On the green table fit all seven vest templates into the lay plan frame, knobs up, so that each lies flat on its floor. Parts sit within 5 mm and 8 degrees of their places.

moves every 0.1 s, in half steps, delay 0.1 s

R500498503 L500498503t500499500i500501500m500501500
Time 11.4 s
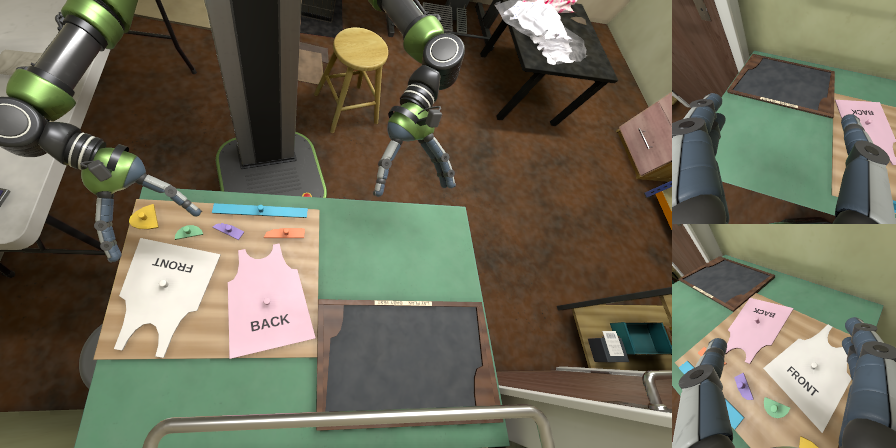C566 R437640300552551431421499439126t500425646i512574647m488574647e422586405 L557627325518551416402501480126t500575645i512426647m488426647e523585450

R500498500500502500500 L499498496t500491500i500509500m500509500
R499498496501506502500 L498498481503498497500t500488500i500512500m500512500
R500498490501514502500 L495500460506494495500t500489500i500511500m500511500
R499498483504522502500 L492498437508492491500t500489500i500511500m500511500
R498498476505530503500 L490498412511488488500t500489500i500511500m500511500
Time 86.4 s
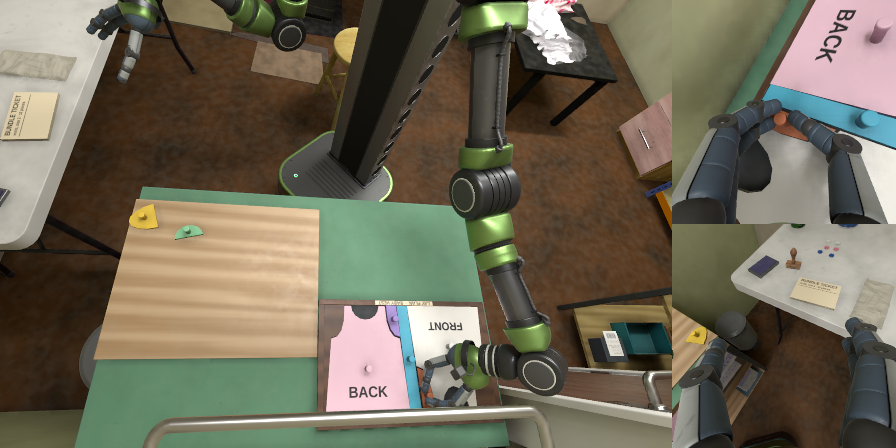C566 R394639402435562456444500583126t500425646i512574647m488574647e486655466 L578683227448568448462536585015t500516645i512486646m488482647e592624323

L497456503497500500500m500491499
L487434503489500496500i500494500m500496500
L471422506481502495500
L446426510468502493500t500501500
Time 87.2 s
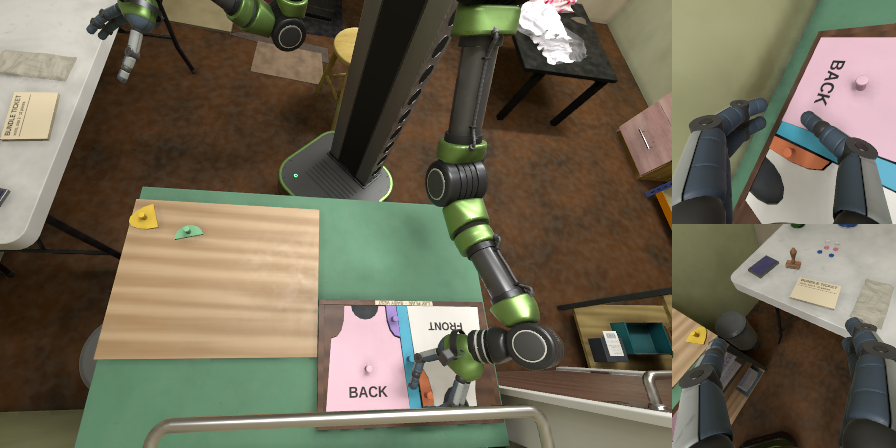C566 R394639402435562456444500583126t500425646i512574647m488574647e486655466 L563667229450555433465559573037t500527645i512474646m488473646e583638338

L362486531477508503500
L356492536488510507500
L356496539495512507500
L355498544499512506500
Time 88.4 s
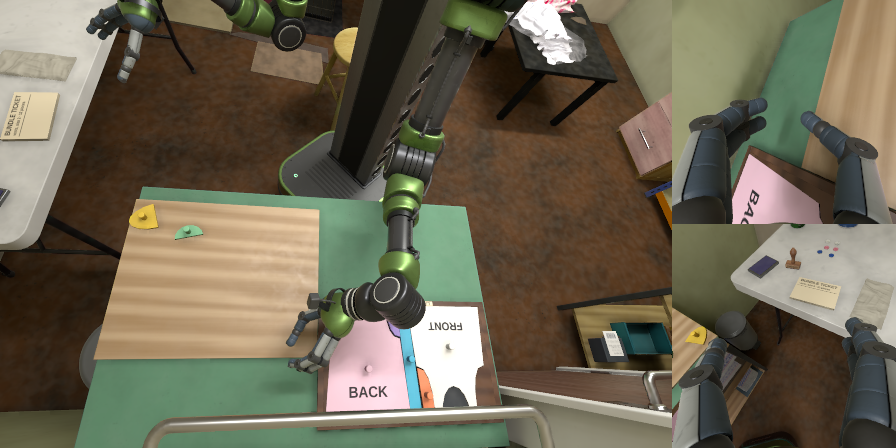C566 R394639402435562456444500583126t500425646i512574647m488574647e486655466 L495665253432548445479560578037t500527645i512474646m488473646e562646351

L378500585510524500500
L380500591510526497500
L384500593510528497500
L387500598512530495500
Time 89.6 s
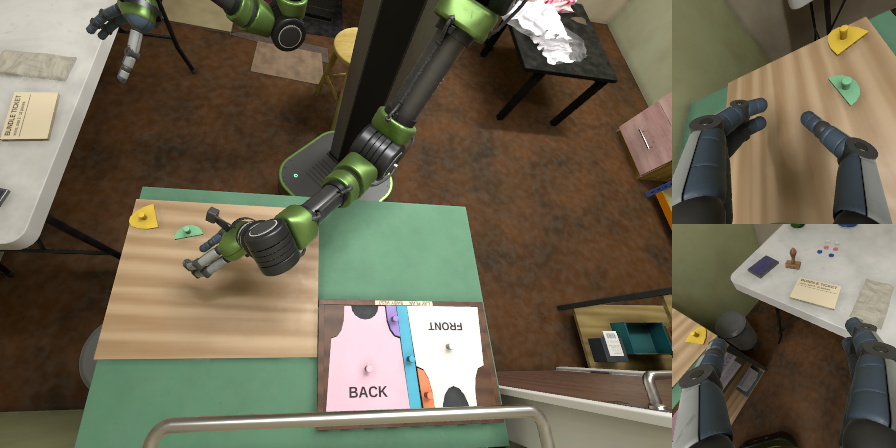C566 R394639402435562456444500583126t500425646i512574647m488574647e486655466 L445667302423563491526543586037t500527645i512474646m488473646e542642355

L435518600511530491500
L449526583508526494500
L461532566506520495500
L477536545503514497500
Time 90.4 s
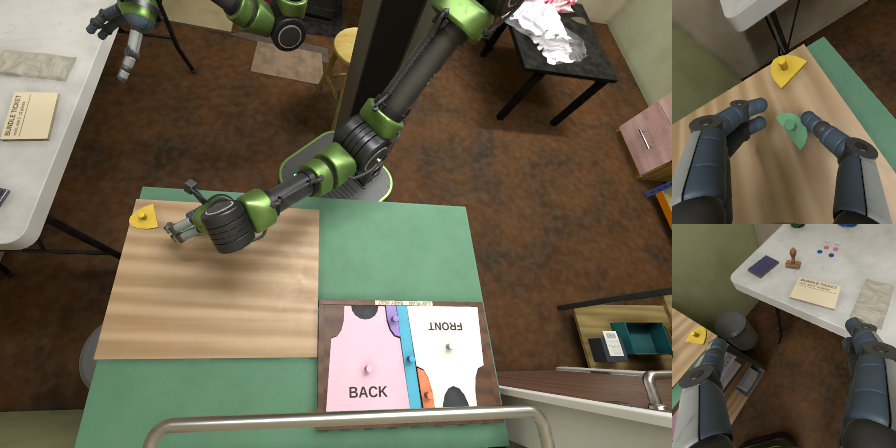C566 R394639402435562456444500583126t500425646i512574647m488574647e486655466 L436675318425566506541538583037t500527645i512474646m488473646e535640357

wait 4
L503498500
L504498499
hold
hold
hold
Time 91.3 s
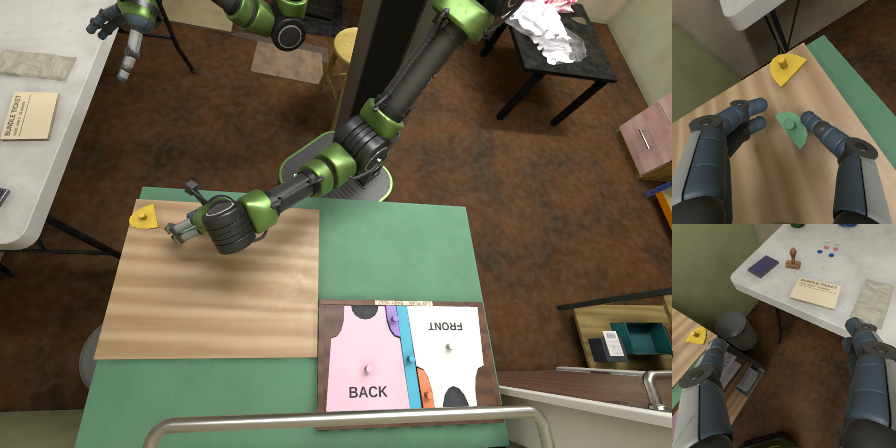C566 R394639402435562456444500583126t500425646i512574647m488574647e486655466 L436676317425566506541538583037t500527645i512474646m488473646e535640357

L502512499t500497500i500504500m500504500
L502526499t500497501m500505500
L502536499t500497501i500504500
L502538499t500496500i500504500m500505500
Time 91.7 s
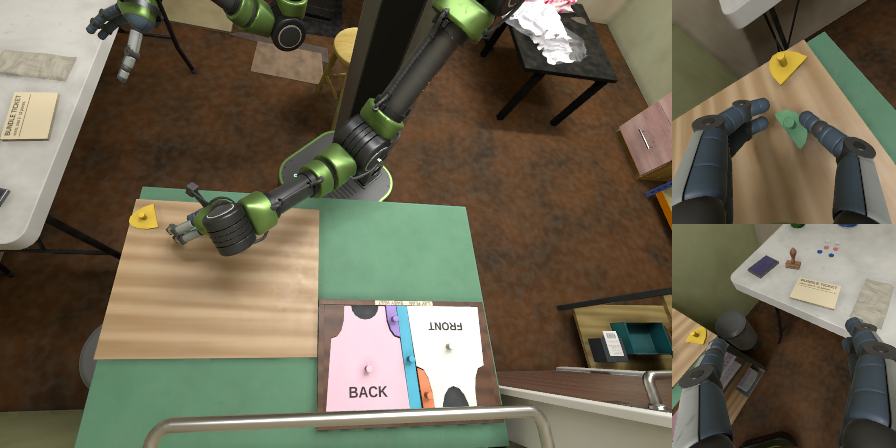C566 R394639402435562456444500583126t500425646i512574647m488574647e486655466 L436679317425566506541538583031t500525645i512477646m488477646e535640357

L503532500t500495500i500504500m500505500
L503526500t500495500i500504500
L501516502t500495500i500504500m500505500
L501510502t500495500i500504500m500505500
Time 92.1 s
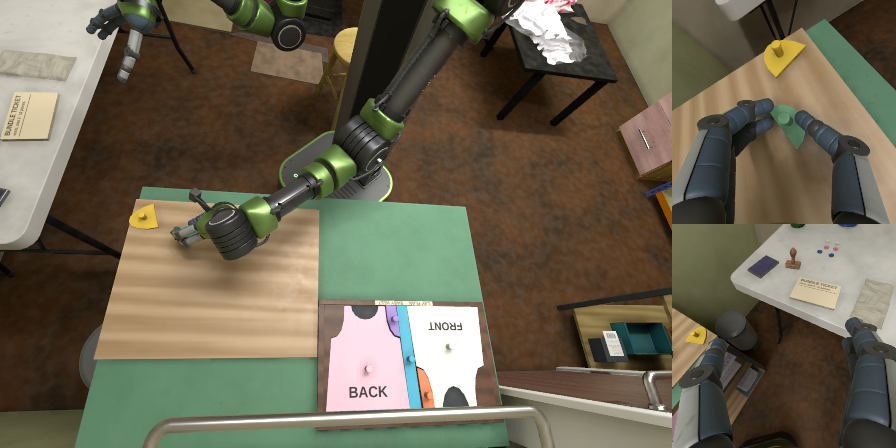C566 R394639402435562456444500583126t500425646i512574647m488574647e486655466 L436683317425566507541538583020t500519645i512481646m488482646e535640357

Lt500496500i500504500
Lt500496500i500504500m500505500
Lt500497501i500504500m500505500
Lt500497501i500504500m500505500
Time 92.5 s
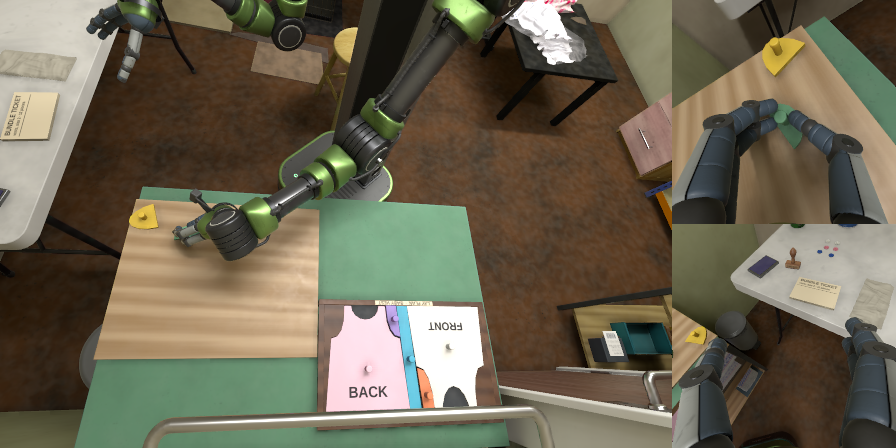C566 R394639402435562456444500583126t500425646i512574647m488574647e486655466 L436684317425566507541538583009t500512645i512486646m488487647e535640357

Lt500502501i500504500m500501500
Li500504500
Li500505500m500500499
Lt500498500i500501500m500503499
Lt500494498i500502498m500505498
Lt500491496i500505497m500508497
Lt500491496i500507497m500508497
Lt500495498i500505498m500506498
L503496500
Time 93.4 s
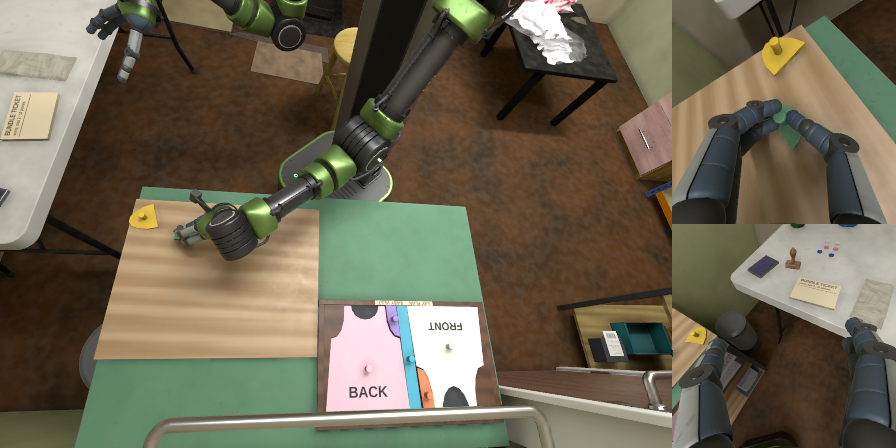C566 R394639402435562456444500583126t500425646i512574647m488574647e486655466 L436684317425566506541538583004t500510644i512489646m488488646e535640357

L503480500
L503462500500498500500
L507442499501492502500
L513434497501482502500
L523440494501470502500
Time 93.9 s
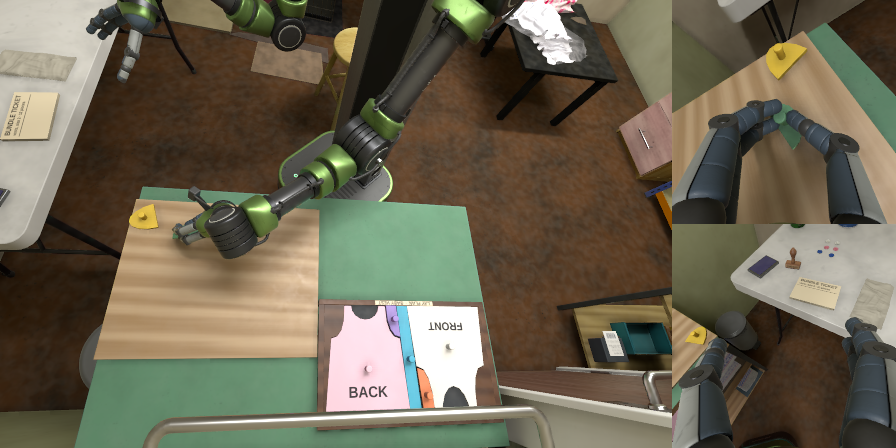C566 R394639402435562456444500583126t500425646i512574647m488574647e486655466 L437677317425566504538538584004t500510644i512489646m488488646e536641357

L532454492501460502500
L538468489501454502500
L542478488501450502500
L545486486500450503500
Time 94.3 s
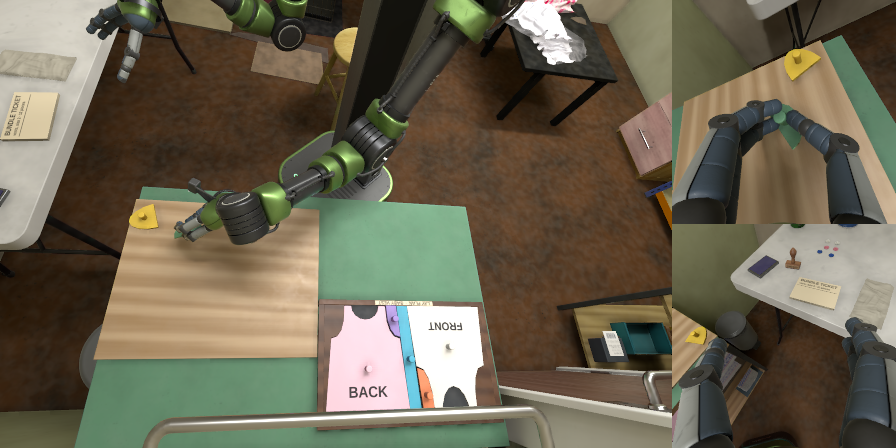C566 R394639402435562456444500583126t500425646i512574647m488574647e486655466 L441672315426566490521538590004t500510644i512489646m488488646e543646363

L548490486500448503500
L550494485500448503500
L551496484501448504500
L553496482501448504500
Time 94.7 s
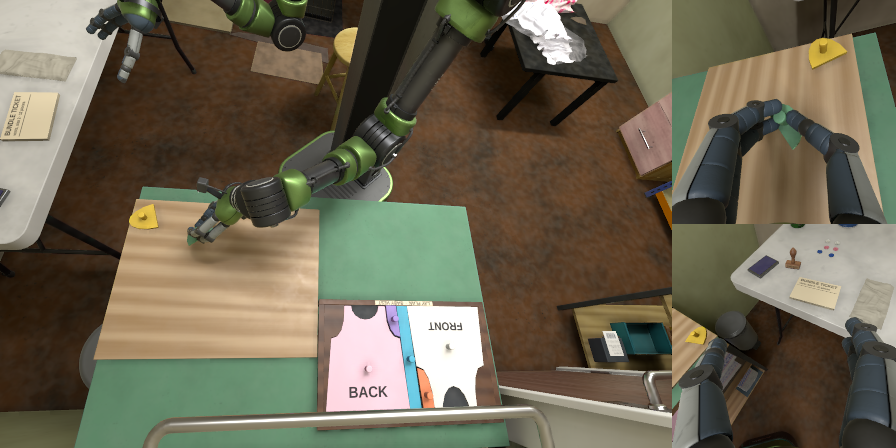C566 R394639402435562456444500583126t500425646i512574647m488574647e486655466 L449670312432565467491538592004t500510644i512489646m488488646e551650370

L557498481500448503500
L559498480500448503500
L563498479498448504500
L566498477498448504500
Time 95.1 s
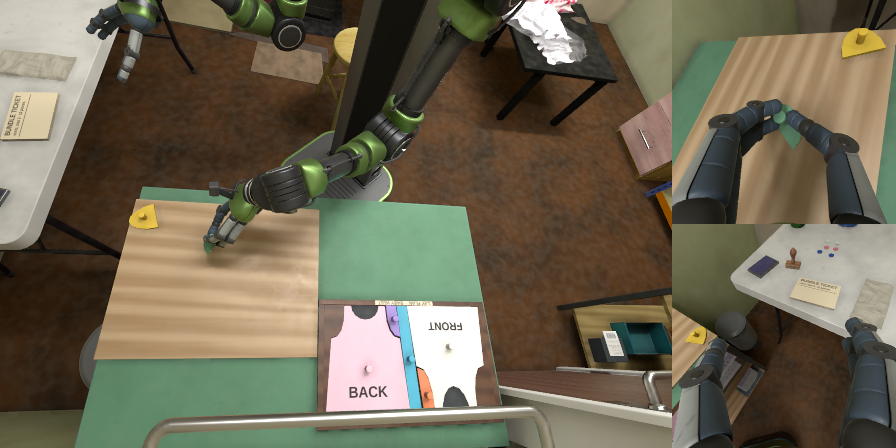C566 R394639402435562456444500583126t500425646i512574647m488574647e486655466 L457670308441564451469537587004t500510644i512489646m488488646e558653377

L571498473498448504500
L577500470498448504500
L580500468498448504500
L586500466497448503500
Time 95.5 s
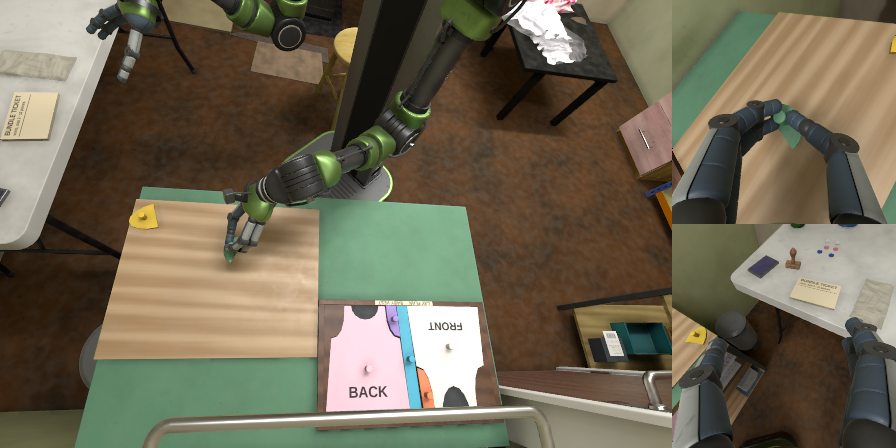C566 R394639402435562456444500583126t500425646i512574647m488574647e486655466 L468670304455563436445537575004t500510644i512489646m488488646e564655382

L592498463497448503500
L598498461495448504500
L599498460495448504500
L601498459495448504500
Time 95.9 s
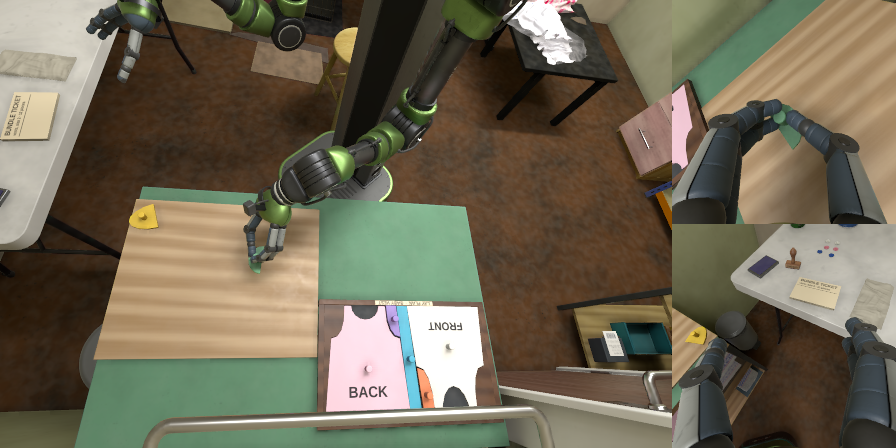C566 R394639402435562456444500583126t500425646i512574647m488574647e486655466 L485670296476561424424536554004t500510644i512489646m488488646e570655387

L601500459495448504500
L601500459497448503500
L596500460496448501500
L592498461496448501500
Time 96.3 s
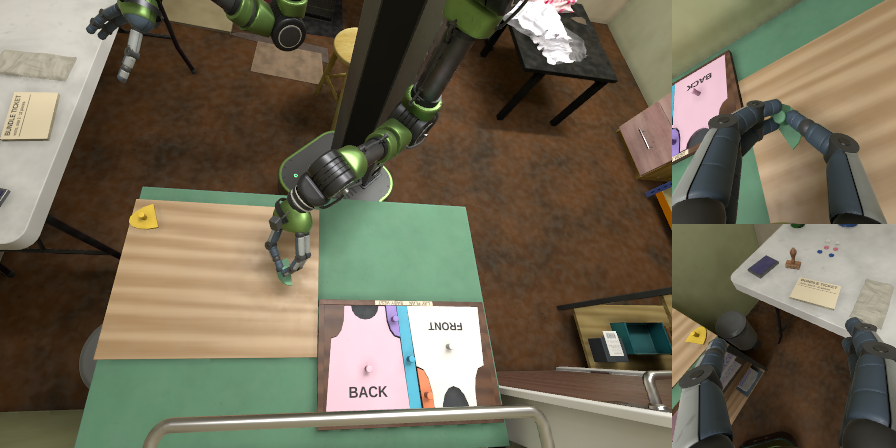C566 R394639402435562456444500583126t500425646i512574647m488574647e486655466 L499670290494560420413536533004t500510644i512489646m488488646e573656391

L587498464496448501500
L581498467496448501500
L575498469496448501500
L570500468496448501500
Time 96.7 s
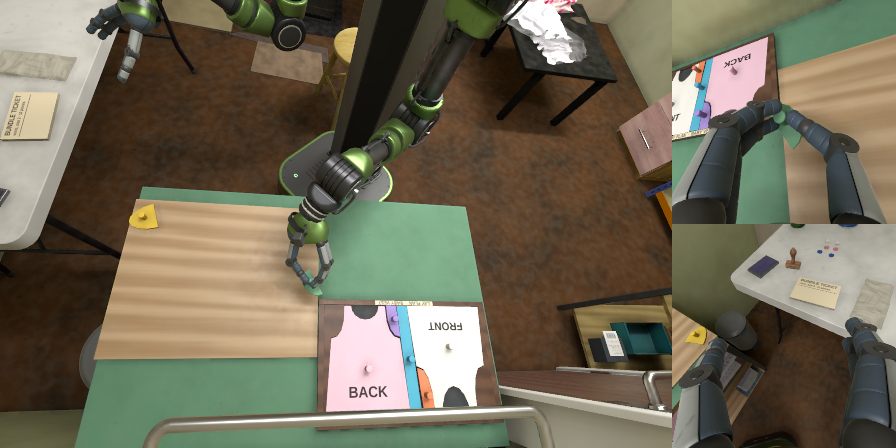C566 R394639402435562456444500583126t500425646i512574647m488574647e486655466 L514670284519558421407536504004t500510644i512489646m488488646e573656391

L565500469494448499500
L562498472494448499500
L556498474496448498500
L555498475497448500500
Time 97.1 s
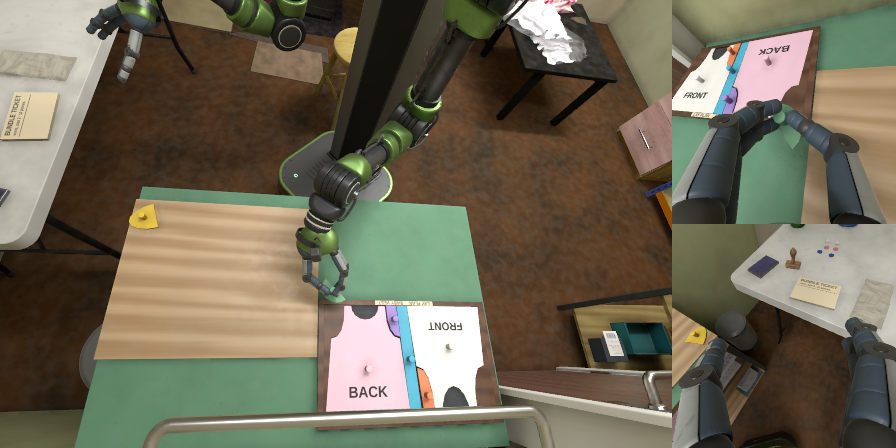C566 R394639402435562456444500583126t500425646i512574647m488574647e486655466 L523670280538556427409536480004t500510644i512489646m488488646e571655388

L551498476497448500500
L549500478497448500500
L546502477497448500500
L545504479497448500500
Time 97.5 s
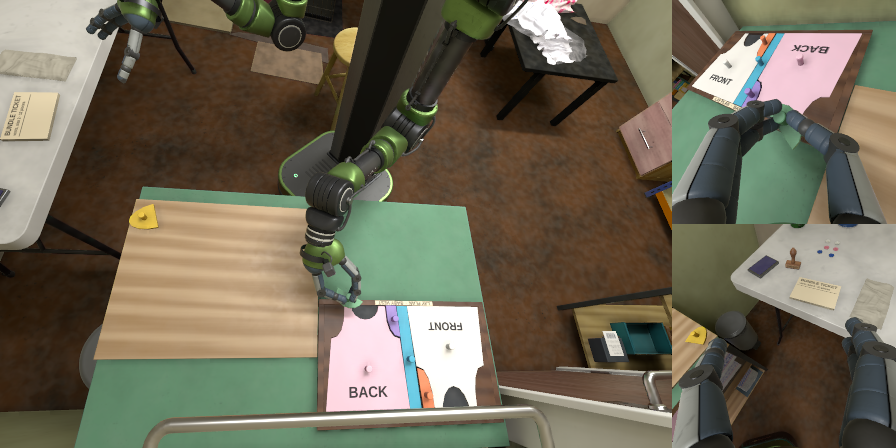C566 R394639402435562456444500583126t500425646i512574647m488574647e486655466 L532670276557555439418535455004t500510644i512489646m488488646e566655382

L542504478497450500500
L539508481499452498500
L533512483499456498500
L530518486499462498500
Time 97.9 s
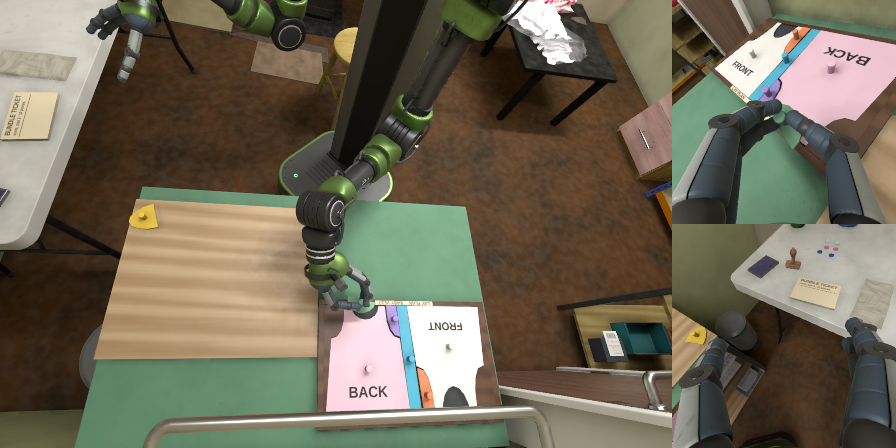C566 R394639402435562456444500583126t500425646i512574647m488574647e486655466 L538671273571555456433535435004t500510644i512489646m488488646e561653375

L524524488499468498500
L518532493500478500500
L510534497500486500500
L504532499
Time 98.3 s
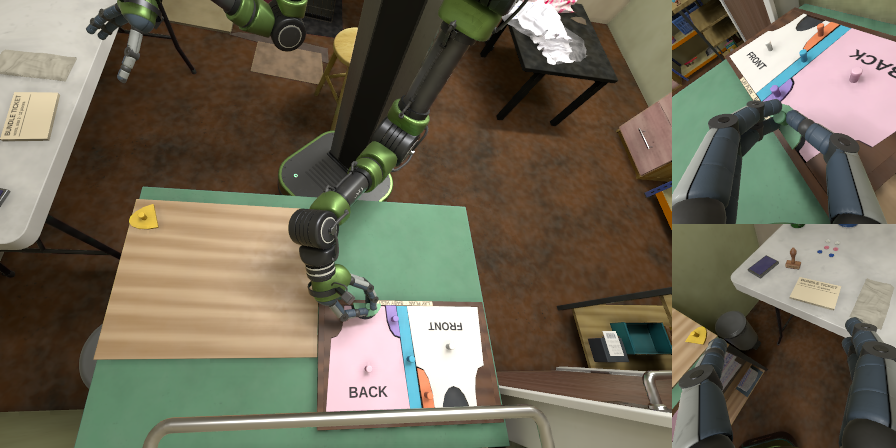C566 R394639402435562456444500583126t500425646i512574647m488574647e486655466 L542675271578554469445535424004t500510644i512489646m488488646e559652371

L503524500
L501516502
L501510502
hold
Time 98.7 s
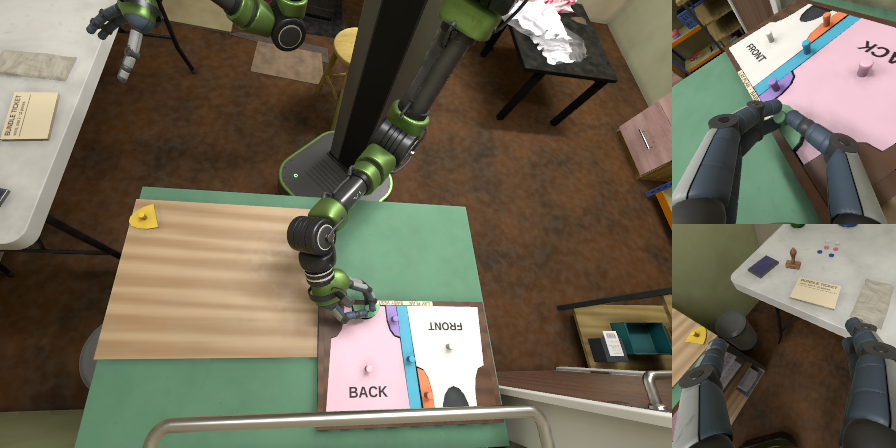C566 R394639402435562456444500583126t500425646i512574647m488574647e486655466 L542680271579554470447535423004t500510644i512489646m488488646e559652371

hold
hold
hold
L502498499505500503500
L503498497509500505500
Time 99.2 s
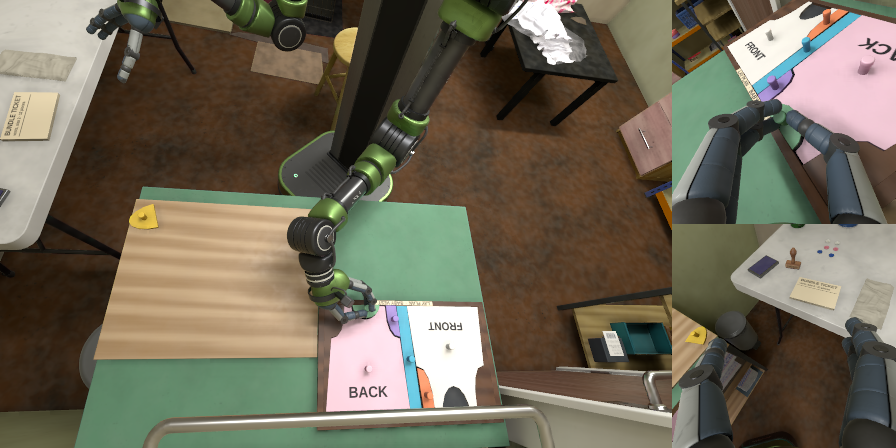C566 R394639402435562456444500583126t500425646i512574647m488574647e486655466 L542680271579554470447535423004t500510644i512489646m488488646e559652371

L503498495515500509500
L503498495515500509500
L503504497
L503510500507500505500
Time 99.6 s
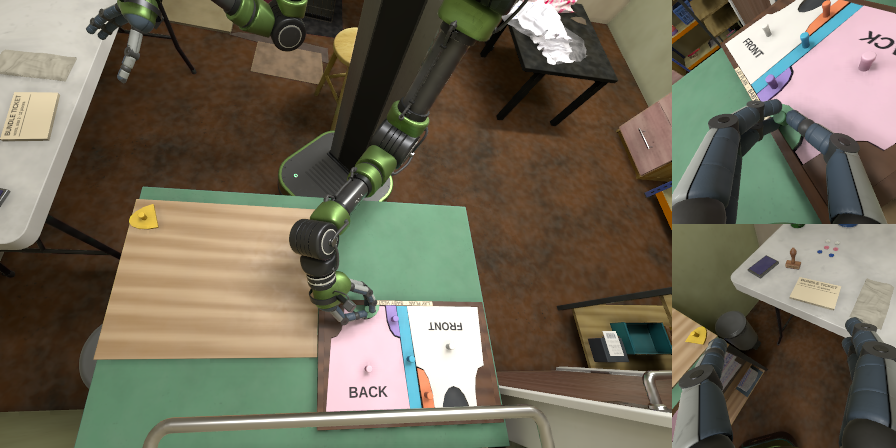C566 R394639402435562456444500583126t500425646i512574647m488574647e486655466 L543680270576559474445539426004t500510644i512489646m488488646e558651368

L501512502
L501510502
L498508504
L497504505501500502500
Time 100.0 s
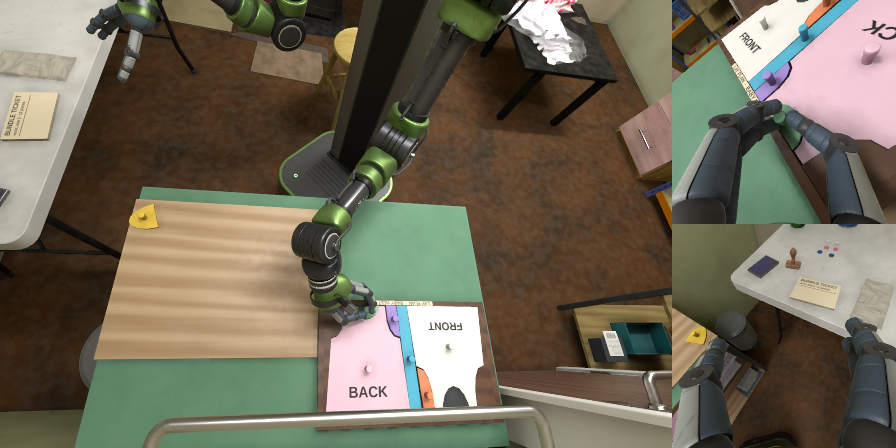C566 R394639402435562456444500583126t500425646i512574647m488574647e486655466 L543682271576561475445539427004t500510644i512489646m488488646e558651368

L497504505507500505500
L498502501512500511500
L503502497514500514500
L505502496514500514500
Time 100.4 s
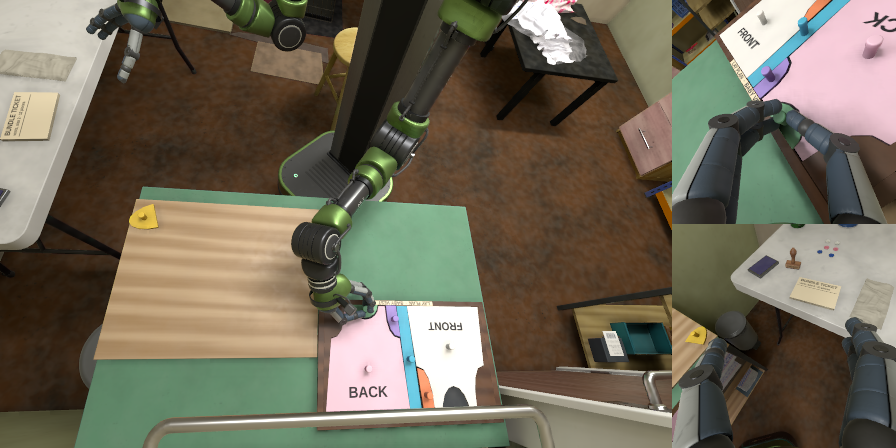C566 R394639402435562456444500583126t500425646i512574647m488574647e486655466 L542683271573565478443541429004t500510644i512489646m488488646e558651367

L505502496512500511500
L503502497
L504502499504500505500
hold
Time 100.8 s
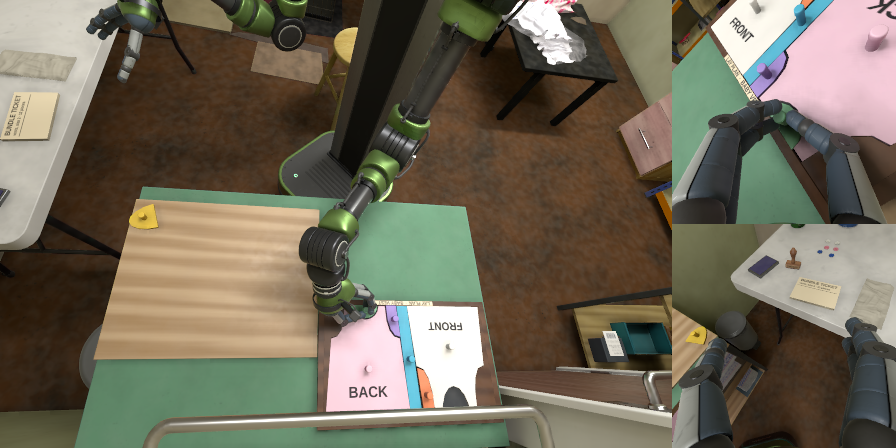C566 R394639402435562456444500583126t500425646i512574647m488574647e486655466 L542683270570569481441541431004t500510644i512489646m488488646e558651366

L501500502501500502500
hold
hold
hold
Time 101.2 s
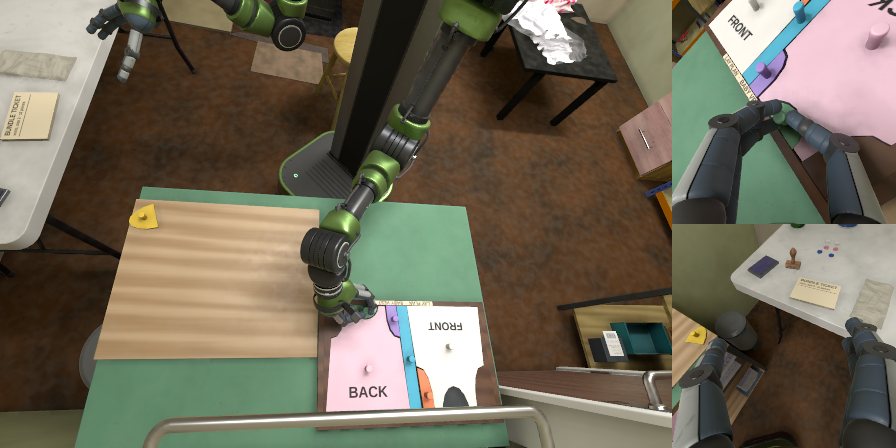C566 R394639402435562456444500583126t500425646i512574647m488574647e486655466 L542684270570570482441541431004t500510644i512489646m488488646e558651366

L503498500t500498499i500502499m500503499
Lt500501500i500501500m500501500
L503496500t500502500i500498500m500498500
L501494502t500503500i500497500m500497500
L501492502t500504500i500496500m500496500
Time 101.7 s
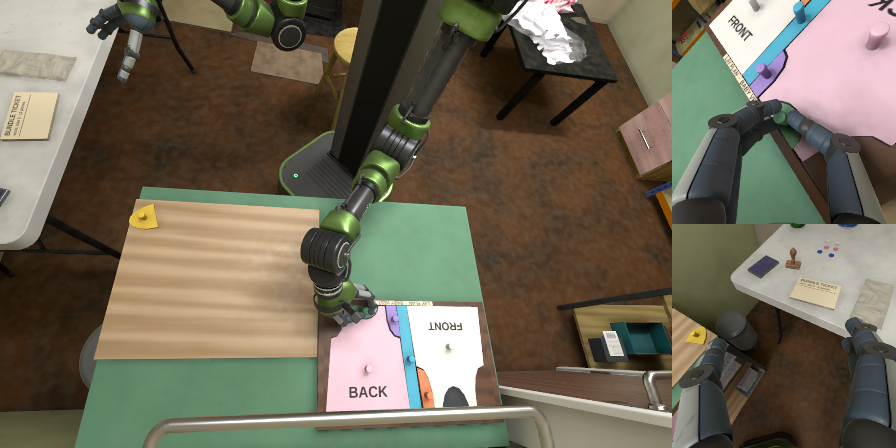C566 R394639402435562456444500583126t500425646i512574647m488574647e486655466 L543683270570570482441541431007t500512645i512488646m488487647e558651366

L501486502t500508500i500491500m500491500
L501472502t500513501i500486501m500487500
L498456501t500512501m500490500
L488438507500504500500
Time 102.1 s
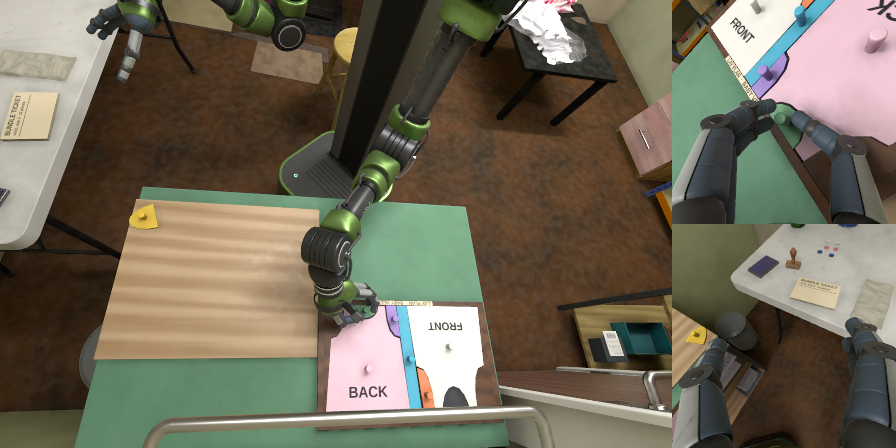C566 R394639402435562456444500583126t500425646i512574647m488574647e486655466 L543681270570570482441541431026t500522645i512478646m488477647e558651365

L469426515500510500500i500497500
L435432531500520500500
L403446543499530498500
L378466554497538500500
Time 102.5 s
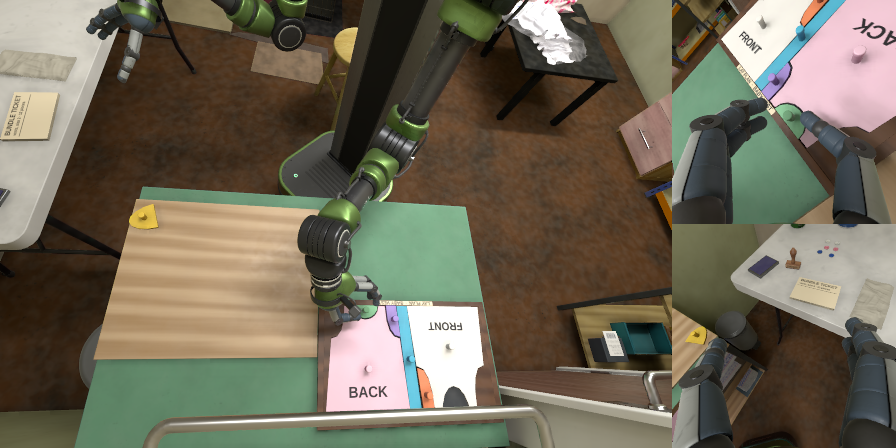C566 R394639402435562456444500583126t500425646i512574647m488574647e486655466 L537671273568570478436541435036t500527646i512474647m488474647e556650366

L369480558497542500500
L365490559497542500500
L363496561497542500500
L363500561498542501500
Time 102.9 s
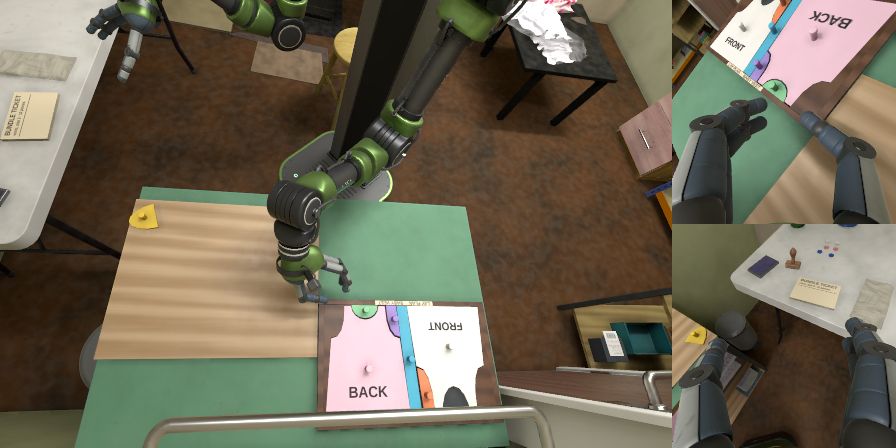C566 R394639402435562456444500583126t500425646i512574647m488574647e486655466 L513667282561568460423541452036t500527646i512474647m488474647e552650370

L363500561498542501500
L366500561498542501500
L365498559498542501500
L365498559498544501500
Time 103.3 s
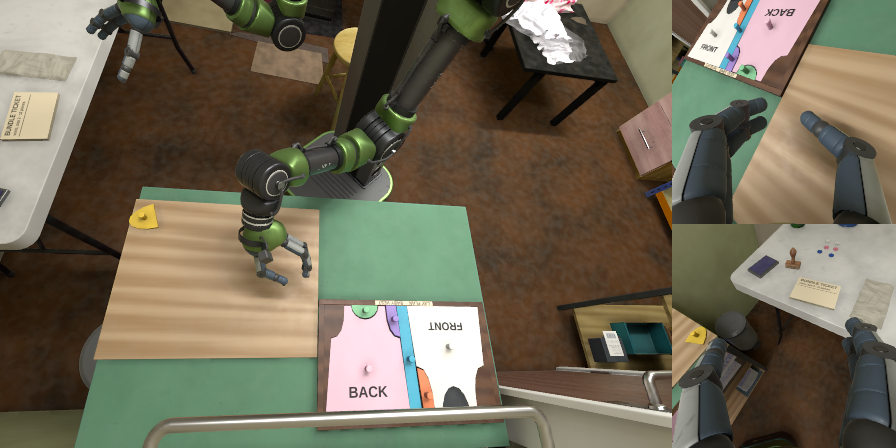C566 R394639402435562456444500583126t500425646i512574647m488574647e486655466 L494667290552568448414540468036t500527646i512474647m488474647e547650373

L365500559498544501500
L365500559498544501500
L365500559498542501500
L365498559498542501500
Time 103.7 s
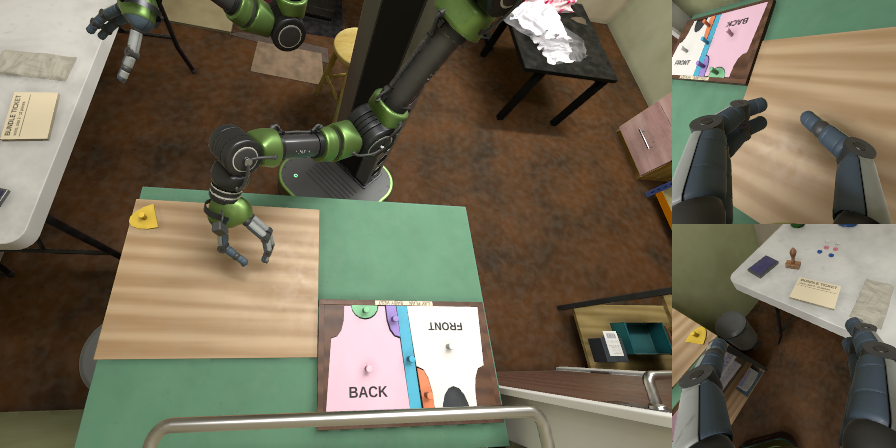C566 R394639402435562456444500583126t500425646i512574647m488574647e486655466 L473668299538567437409540488036t500527646i512474647m488474647e540648374

L365498559498544501500
L366498558498544504500
L368498560498544504500
L366498558498542504500
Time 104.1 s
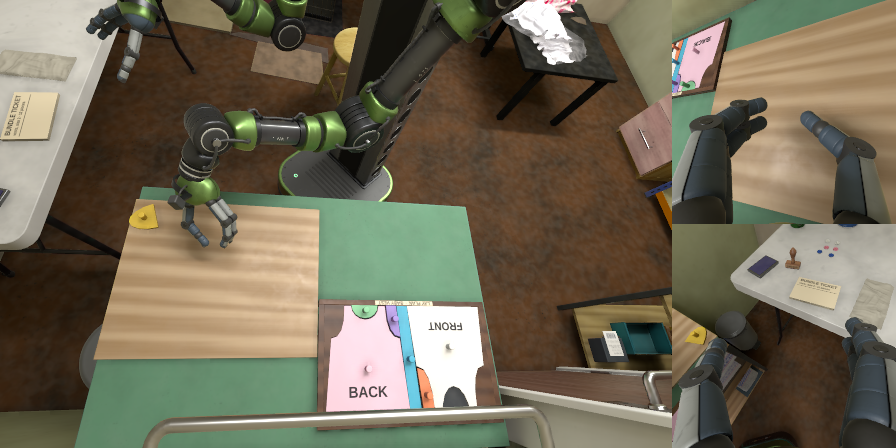C566 R394639402435562456444500583126t500425646i512574647m488574647e486655466 L448668309520567428409539511036t500527646i512474647m488474647e532644376

L366498558500544503500
L368500557500542503500
L371502554500542503500
L381508551500540503500
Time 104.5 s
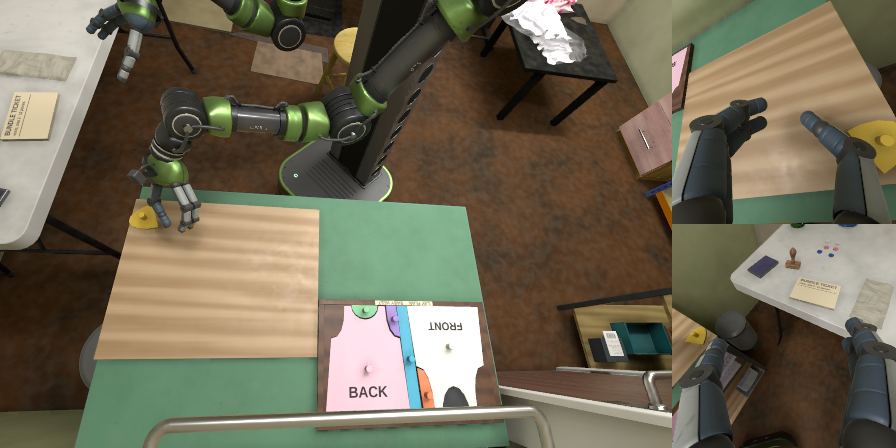C566 R394639402435562456444500583126t500425646i512574647m488574647e486655466 L429668317505566425413539529036t500527646i512474647m488474647e522639377

L393514546500536503500
L414524537500530503500
L433532529500522503500
L458536519
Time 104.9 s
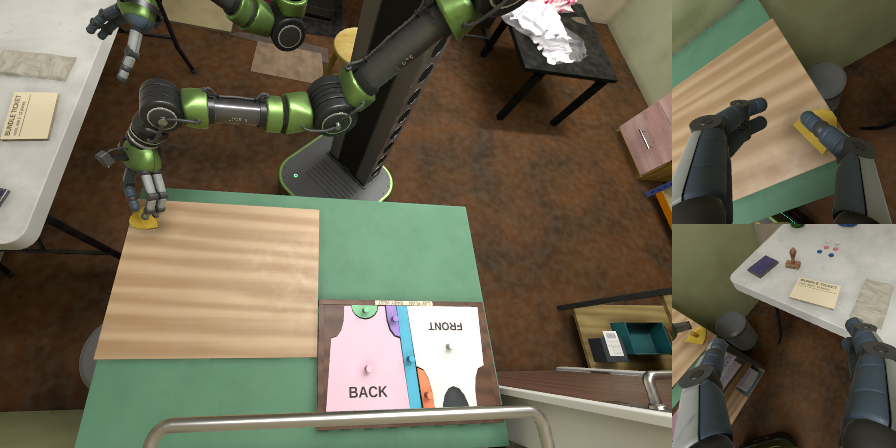C566 R394639402435562456444500583126t500425646i512574647m488574647e486655466 L412670324491566426419539544036t500527646i512474647m488474647e515634378

L479532509501508502500
L494524505
hold
L503504500
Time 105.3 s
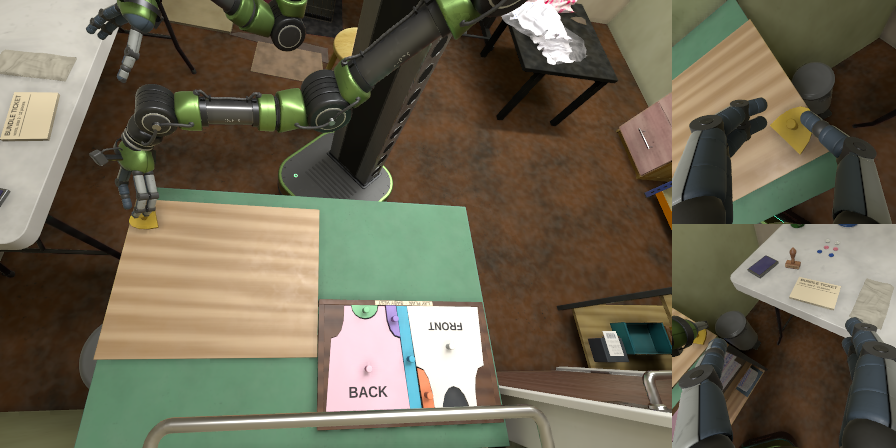C566 R394639402435562456444500583126t500425646i512574647m488574647e486655466 L408676326487566426421538548036t500527646i512474647m488474647e514633378

hold
hold
hold
L503510497498500501500t500495500i500505500m500505500
L503524497
